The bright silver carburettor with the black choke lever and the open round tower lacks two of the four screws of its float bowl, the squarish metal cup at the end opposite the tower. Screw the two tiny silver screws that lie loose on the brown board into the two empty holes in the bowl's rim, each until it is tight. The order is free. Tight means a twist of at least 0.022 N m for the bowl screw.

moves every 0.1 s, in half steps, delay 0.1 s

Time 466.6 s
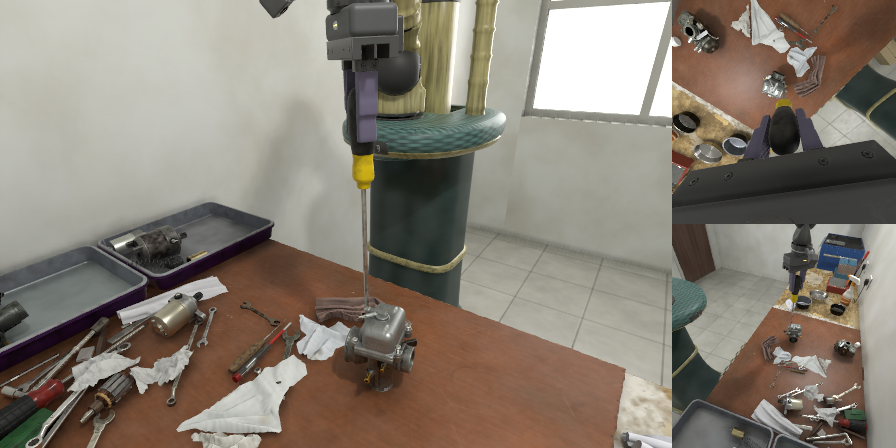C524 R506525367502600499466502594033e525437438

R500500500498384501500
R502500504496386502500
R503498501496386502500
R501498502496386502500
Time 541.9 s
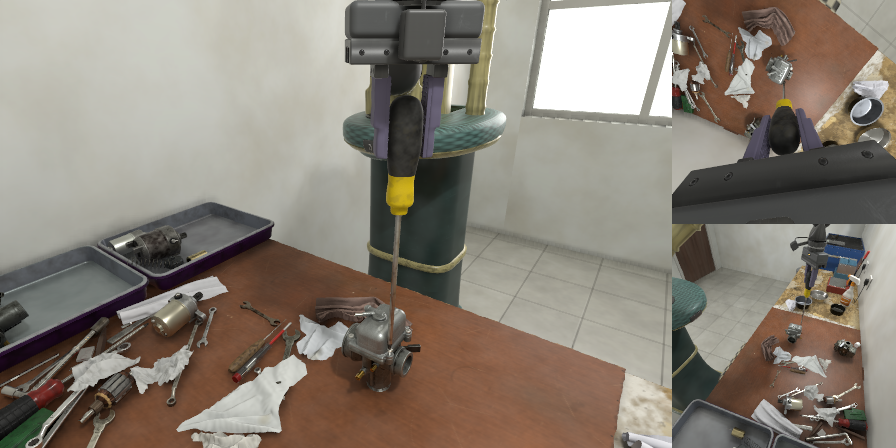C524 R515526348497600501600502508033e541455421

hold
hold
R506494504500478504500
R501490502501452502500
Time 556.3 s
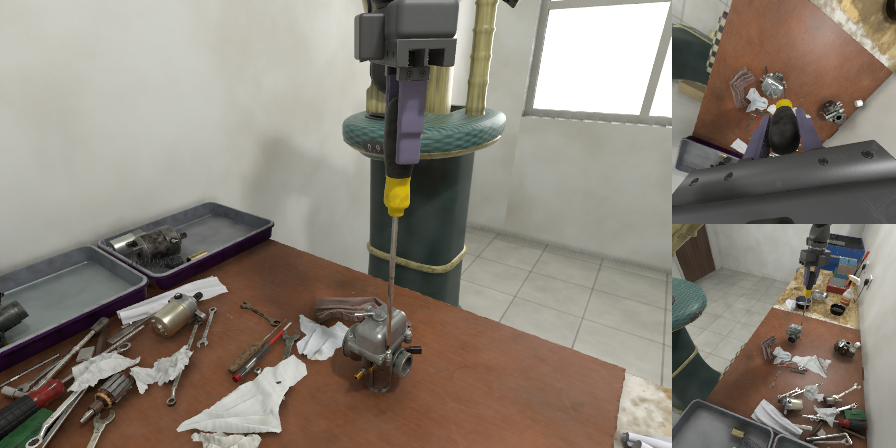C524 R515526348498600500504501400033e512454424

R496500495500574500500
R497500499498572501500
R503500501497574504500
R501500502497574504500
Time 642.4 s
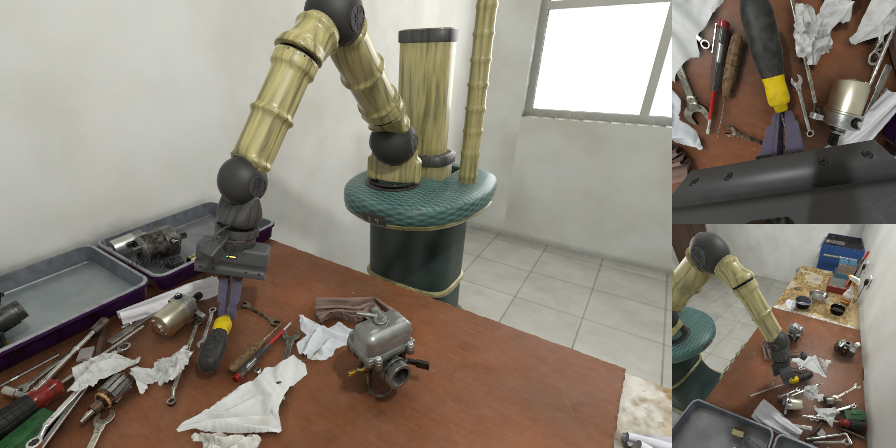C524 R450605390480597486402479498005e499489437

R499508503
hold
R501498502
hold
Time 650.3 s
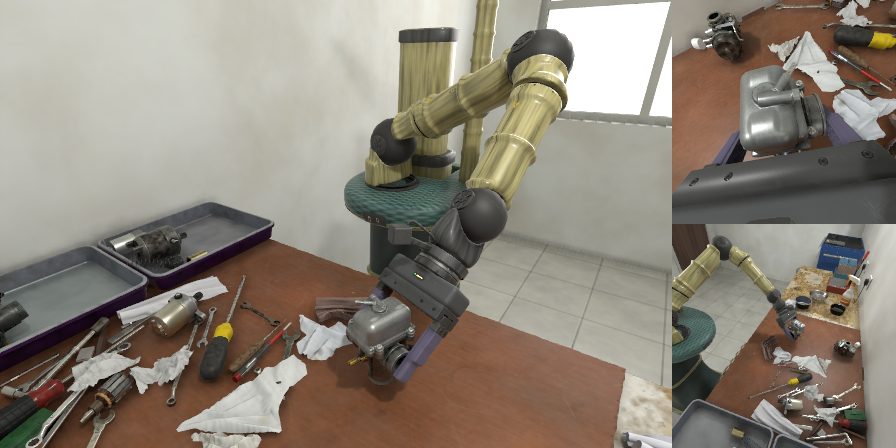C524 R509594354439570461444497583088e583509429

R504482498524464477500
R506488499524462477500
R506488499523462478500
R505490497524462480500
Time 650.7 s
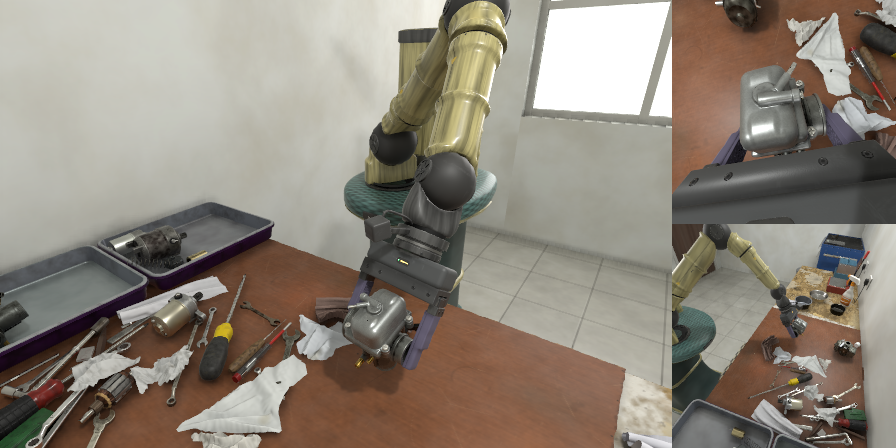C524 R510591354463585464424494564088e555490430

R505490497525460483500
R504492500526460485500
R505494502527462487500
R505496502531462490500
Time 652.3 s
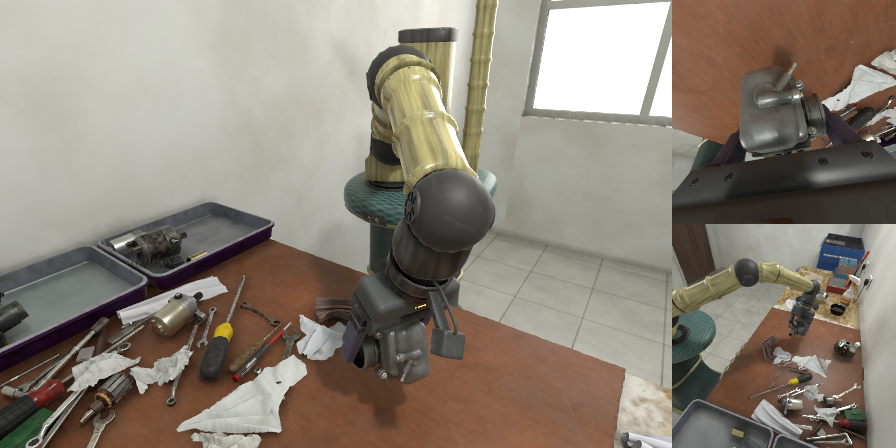C524 R511590355477592531412494453088e523513412

R496502500525462519500
R497504499521462521500
R497506499522462523500
R497508499523464524500
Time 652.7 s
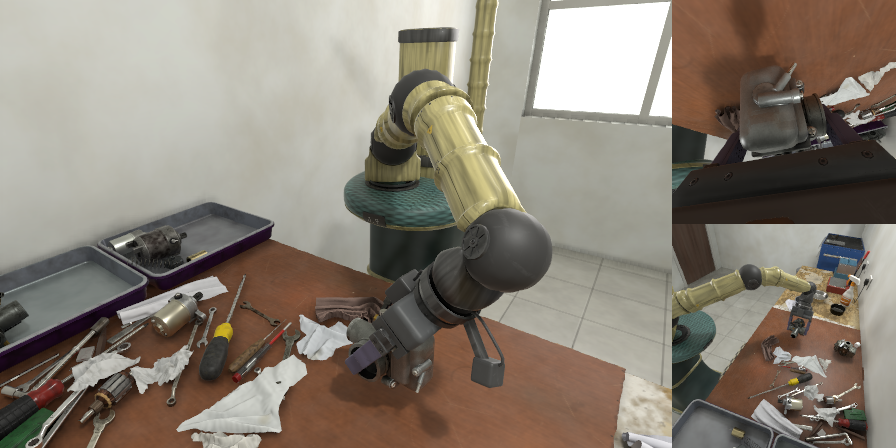C524 R510592355451578538433494426088e532521407

R497510499525468524500
R498516501520476519500
R500522500512484512500
R498522501505492506500
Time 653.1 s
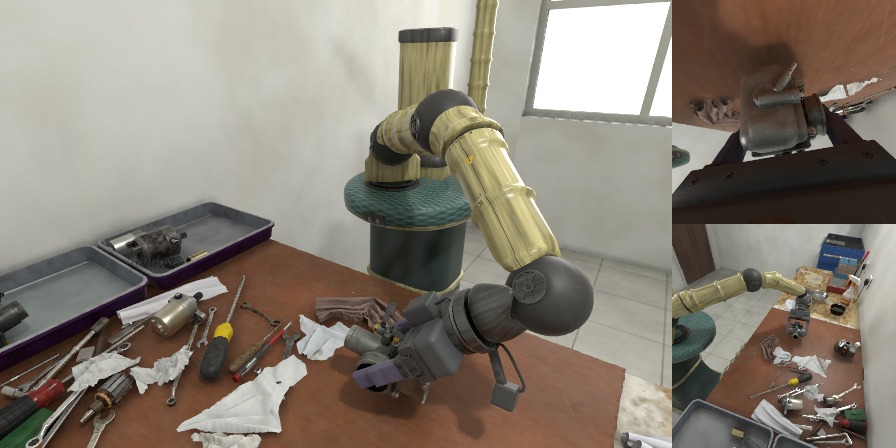C524 R509596355432563537451499413088e540528405

R500516500
R501508502
hold
hold
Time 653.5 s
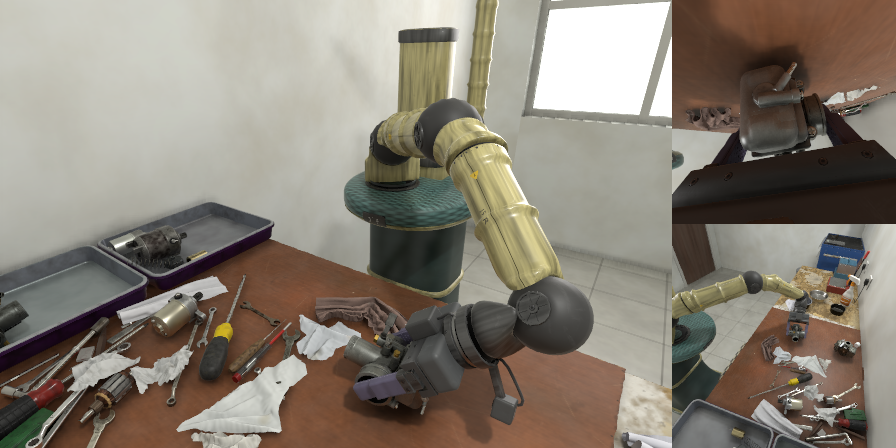C524 R509599355429561536454499411088e541531404

hold
hold
R502498499
R502500499
R500502500
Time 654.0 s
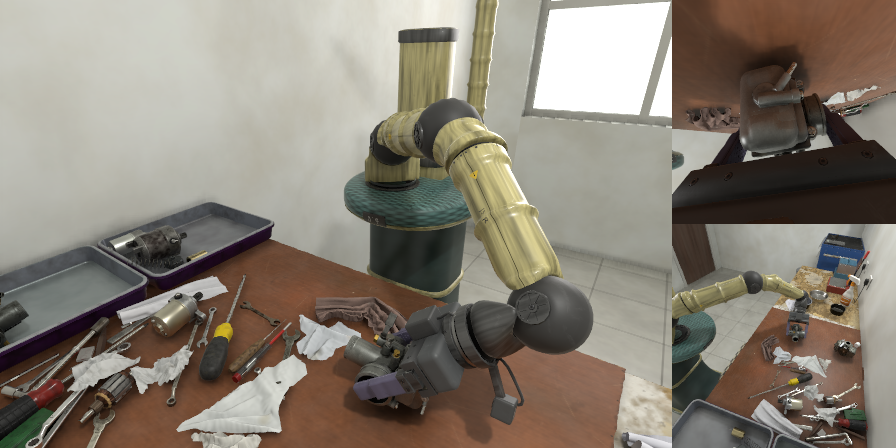C524 R509599354430561536453499412088e541531404

R501502502
R501502502
R501504502
R500496500
hold
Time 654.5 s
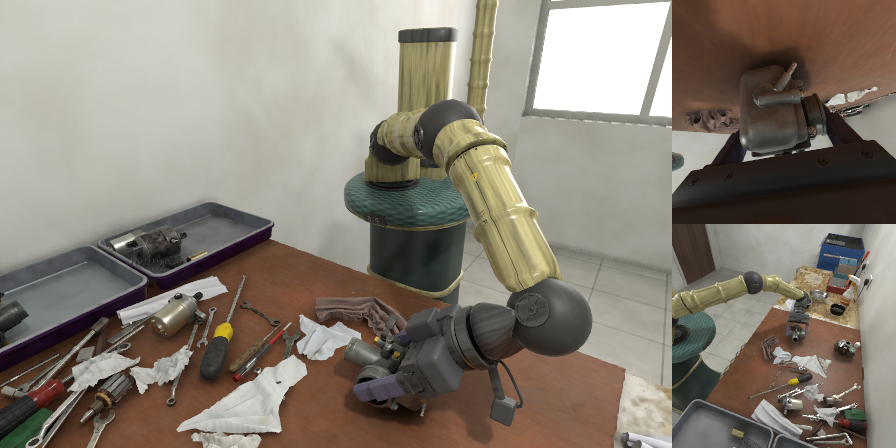C524 R509600354430561536453499412088e541532404

hold
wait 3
R501498502500500500522
hold
hold
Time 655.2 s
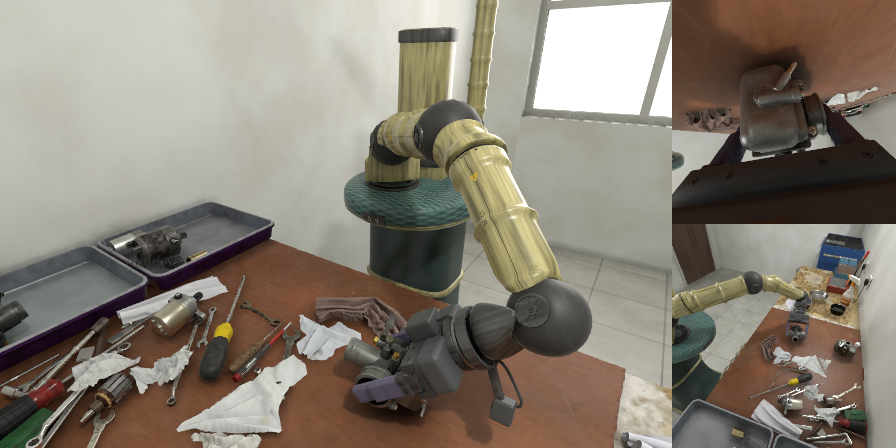C524 R509600355430561536453499412102e541532404

hold
R507496497
R520484490
R523480489
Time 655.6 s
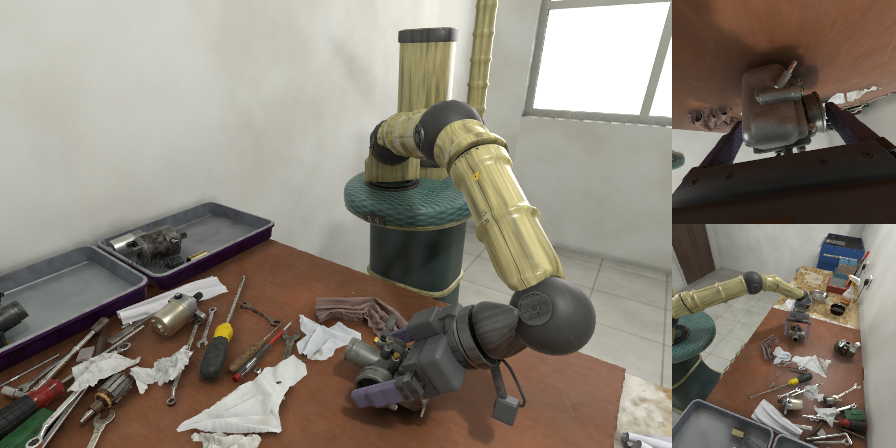C524 R510599354430561537453499412110e542532404

hold
R502498499
hold
hold
R498500501489500477500
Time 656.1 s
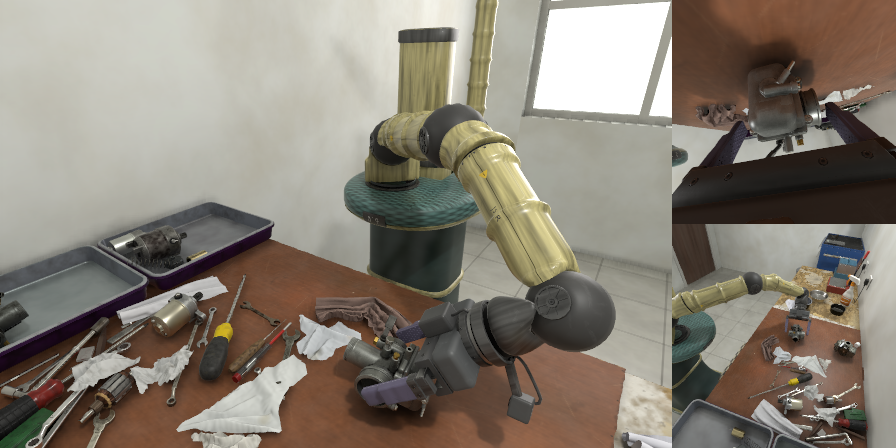C524 R513597353430561536453499412110e543533404

R498498501478500455500
R496492502473500449500
R502494499472500447500
R502494499472500447500
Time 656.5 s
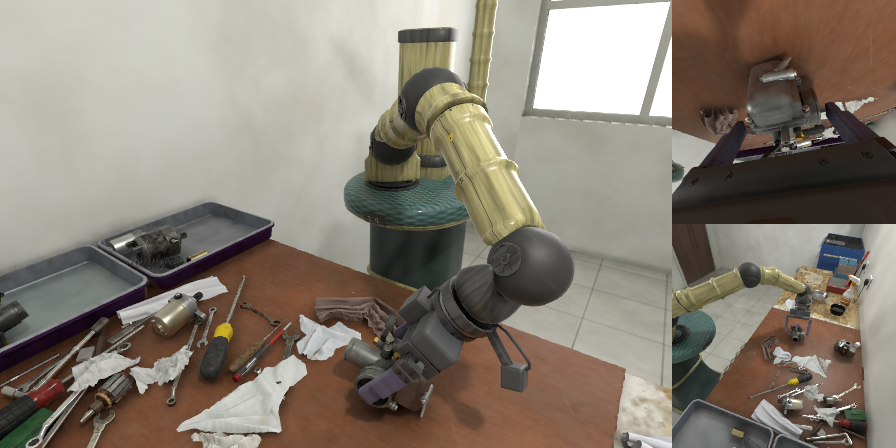C524 R512597353448581527453500411110e533518409

R498492501472500447500
R498492501472500447500
R496492502472500447500
R495490503474500446500
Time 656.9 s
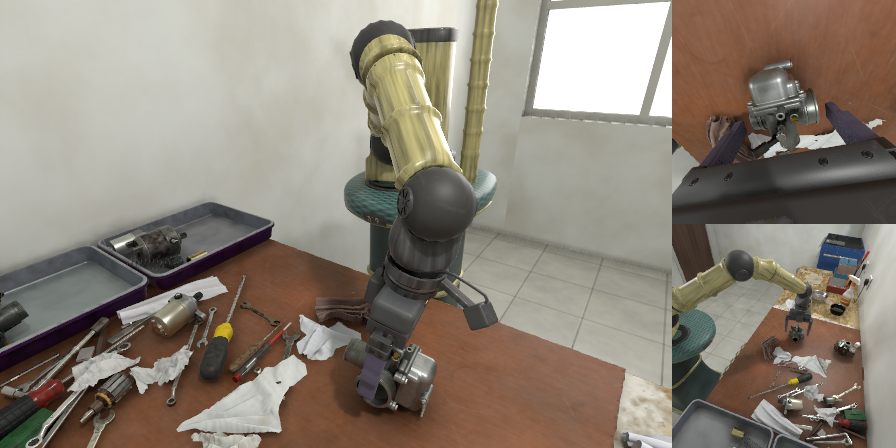C524 R512596353485599508453500411110e515503419

R495490503476500450500
R496492500483500470500
R500496500493500490500
hold
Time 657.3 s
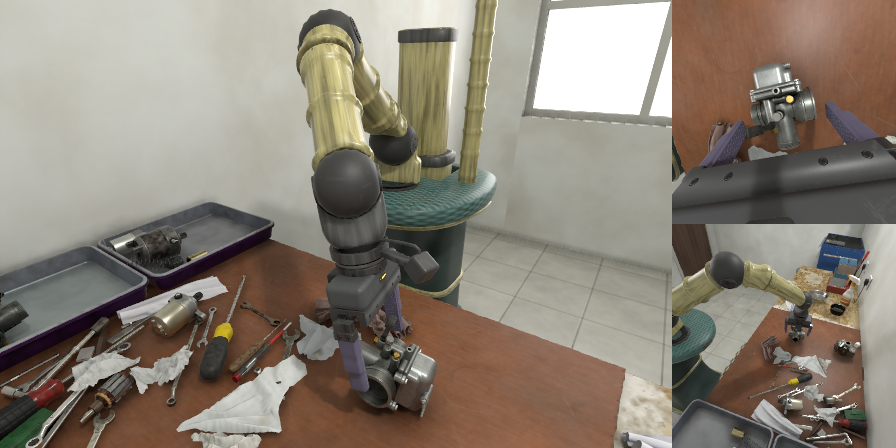C524 R511594353518598491453500412110e497499428

hold
hold
hold
R502516499
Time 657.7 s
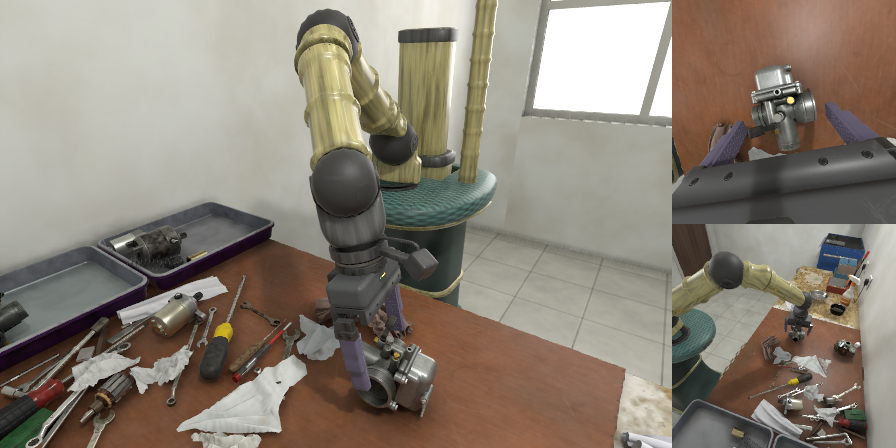C524 R512594353518598490453500412110e496499428

R504534498
R505538496
R505530497
R505522497
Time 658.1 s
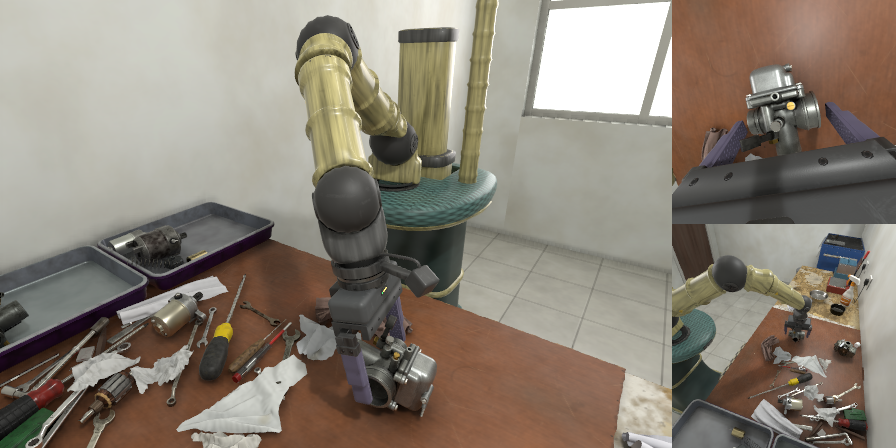C524 R512599353518598490453500412110e496502426

R504518498
R502510499
hold
hold
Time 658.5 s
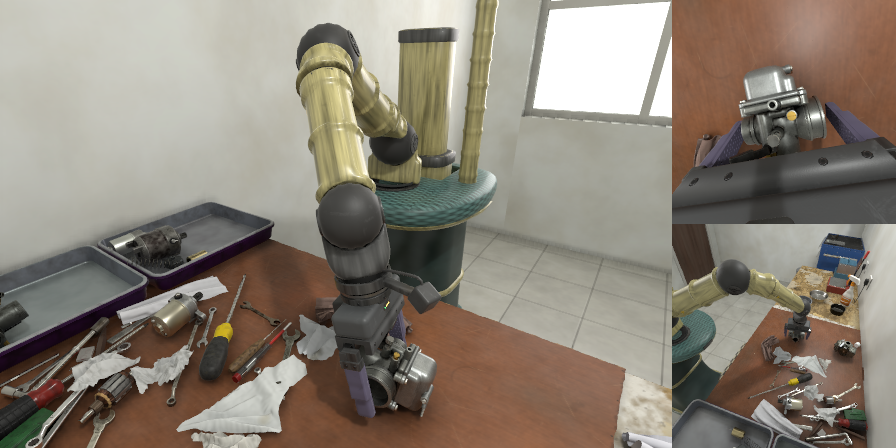C524 R513604352518598490453500412110e496505425

R500500500500500500460
hold
hold
hold
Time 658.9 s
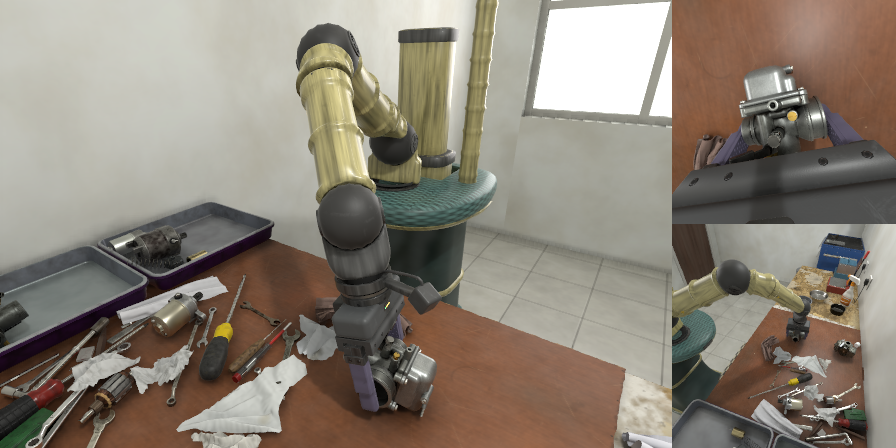C524 R513604352518598490453500411088e496505424

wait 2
R500474500
R500452500500504500500
R495440503503522501500
R486444509505542502500
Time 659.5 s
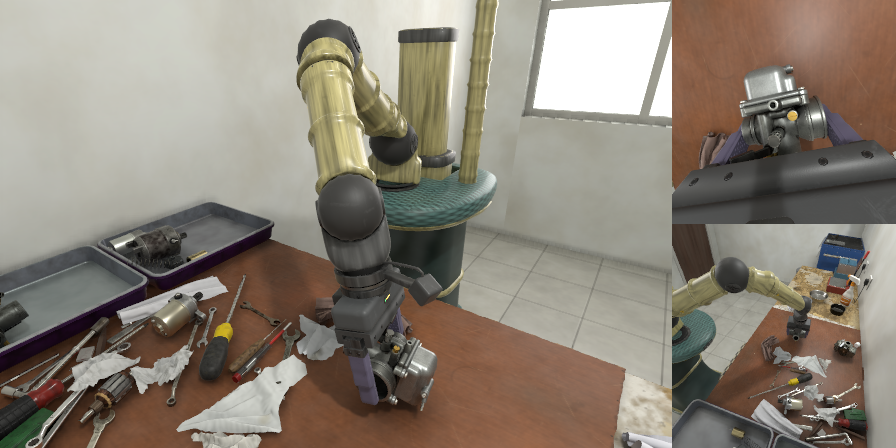C524 R513599352518598490452500412088e497502426

R481458511506556504500
R481474511504560505500
R482486509504562503500
R480488510504562503500
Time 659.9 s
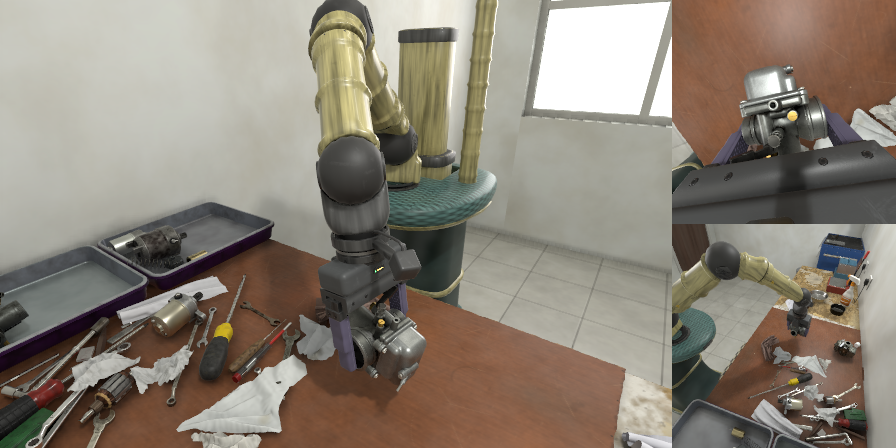C524 R509591354511599489422501437088e503494429

R478488510502560504500
R481490511499562503500
R480492510498562501500
R478492510498562501500
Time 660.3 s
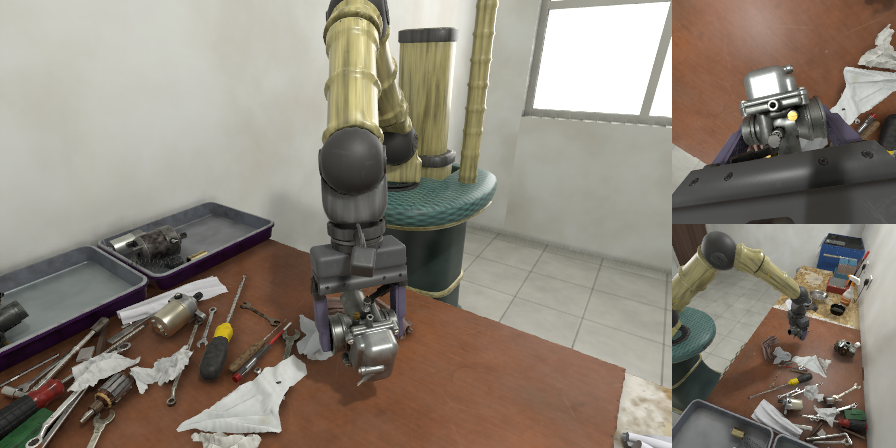C524 R505589356503599487402500480088e509490431

R478494510496562502500
R481496511495562503500
R480502510492564502500
R480510510492560502500
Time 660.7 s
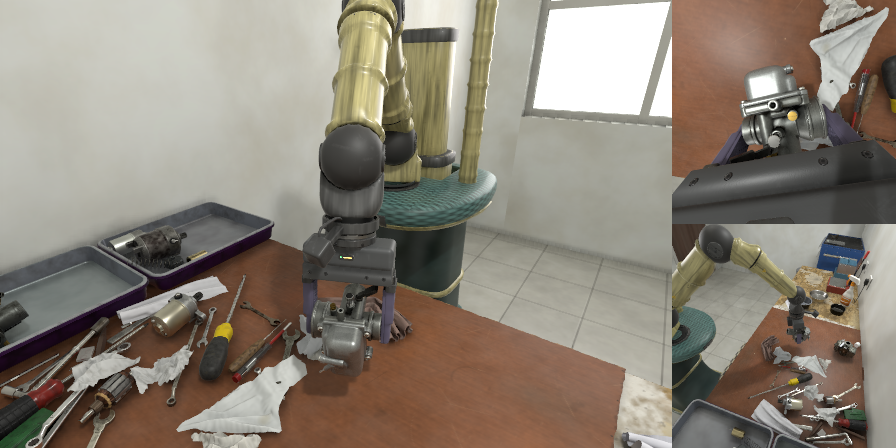C524 R500589358494599485404499527088e516487431

R484524508494546501500
R491538504496530500500
R495542503496516502500
R498536501
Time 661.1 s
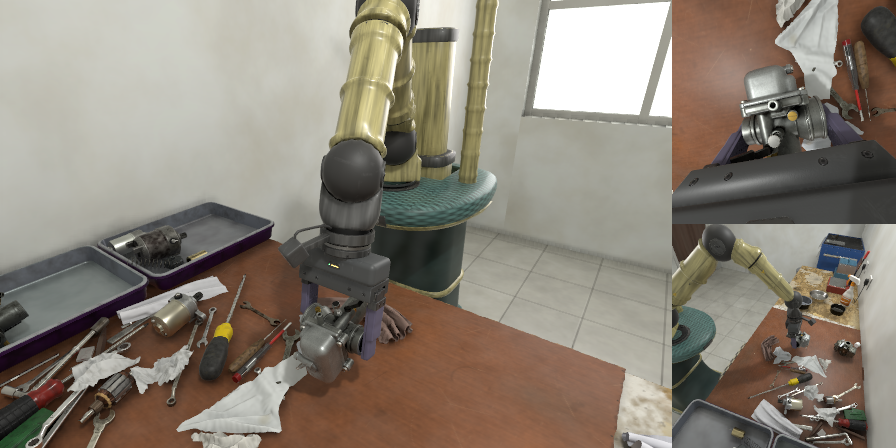C524 R497595360488598484420500560088e520489429

R500524500
R500516500
R500506500
hold
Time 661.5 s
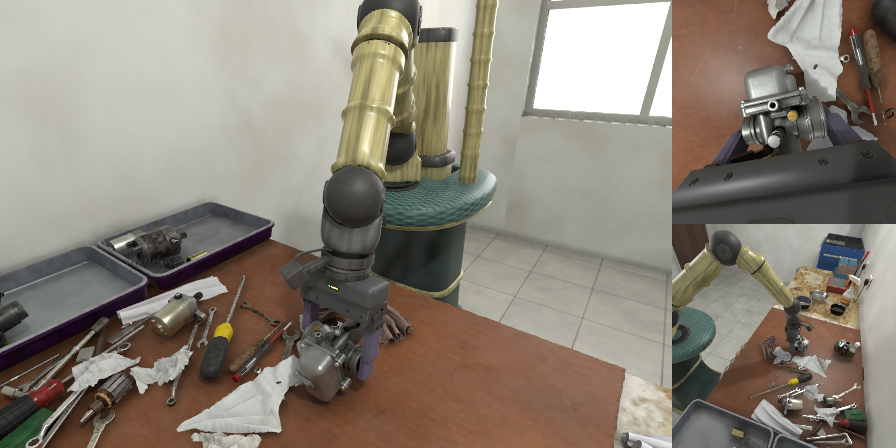C524 R496602359487598483421500561088e521492426

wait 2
R501498502
R501500502
R500502500
R500502500
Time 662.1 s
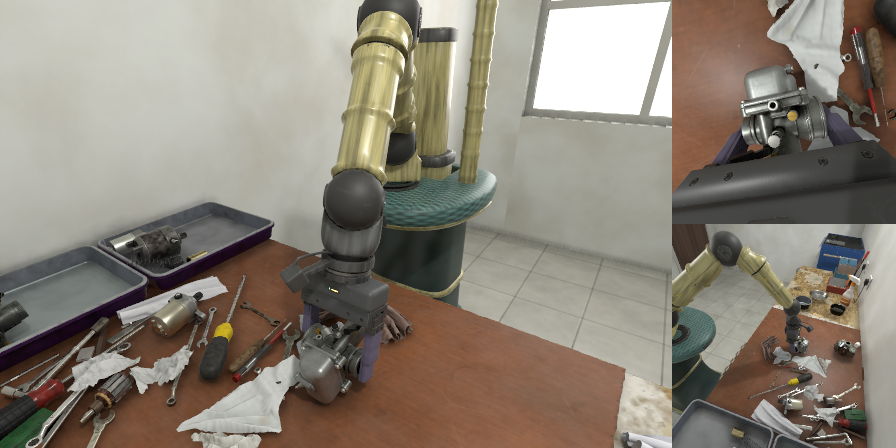C524 R496603360487598483421500561088e521493426

R500502500
R501500502
R500496500
hold
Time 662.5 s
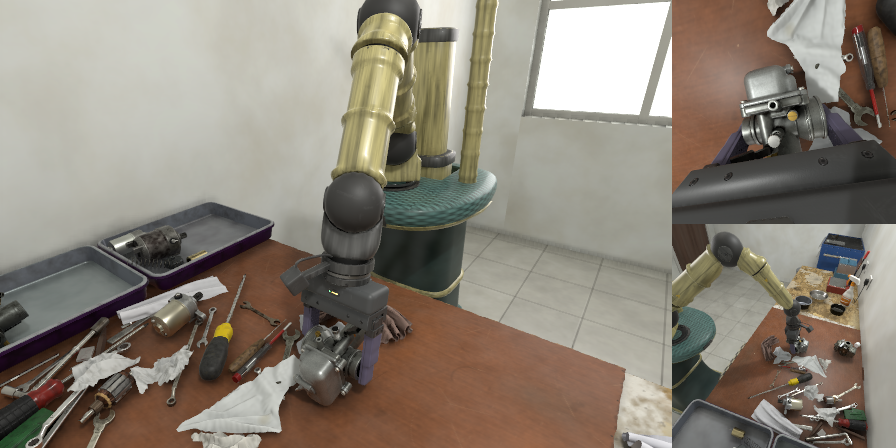C524 R496603359487598483421500561088e520493425

hold
R501496502
hold
hold
R500498500500500500522
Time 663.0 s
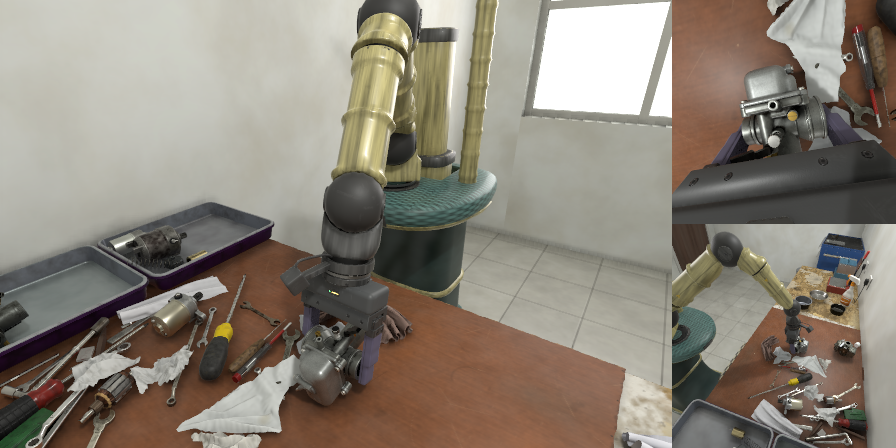C524 R496603360487598483421500561088e521493425

hold
hold
hold
hold
R502482504
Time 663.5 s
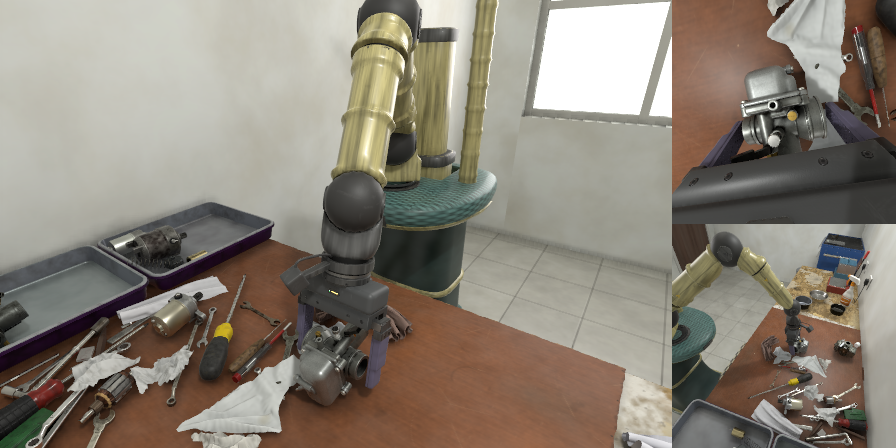C524 R496603359487598483421500561110e520493425

R506458508
R511432513
R511416514
R511408517
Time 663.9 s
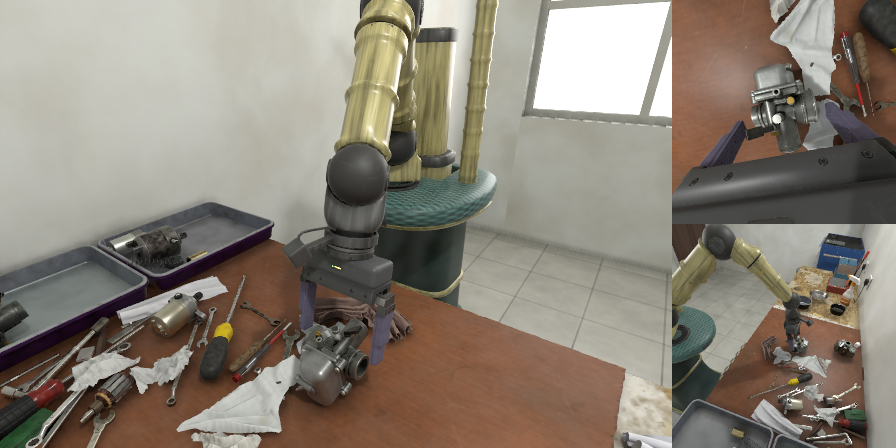C524 R498595361487598483421500561110e522488430

R511406517
R508436512
R504474505
hold
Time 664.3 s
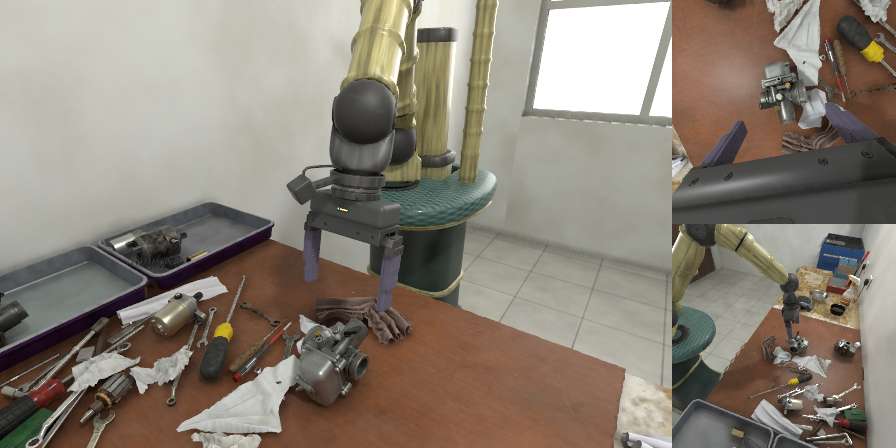C524 R500576364487598483421500561110e524479439

hold
hold
hold
hold
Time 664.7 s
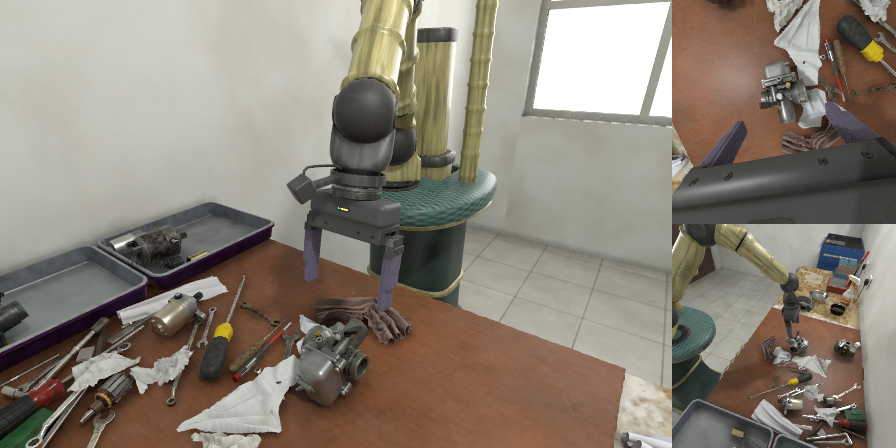C524 R500576364487598483421500561110e524479439

hold
hold
hold
hold
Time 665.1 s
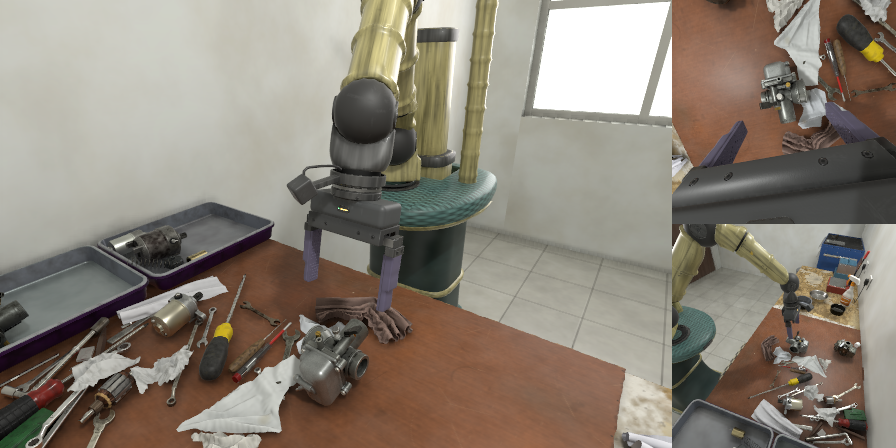C524 R500577364487598483421500561110e524479439

done
